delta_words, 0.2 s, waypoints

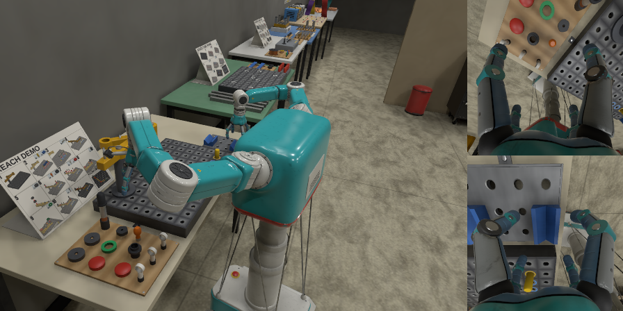R 79 810 1607, -1 100 0, 44 0 -90, 95, tips 0 -54 123, 55 0 123, 0 55 123, -55 0 123. L -249 627 881, -1 100 1, -87 -1 49, 126, tips 0 73 123, 73 0 123, 0 -73 123, -73 0 123. Base. Camera 868, 4 50 86, 100 -7 0

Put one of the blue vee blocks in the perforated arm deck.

R right 1 down 27 near 4 open 1t500501500i500500500m500500500r500500500 L right 0 B500500500
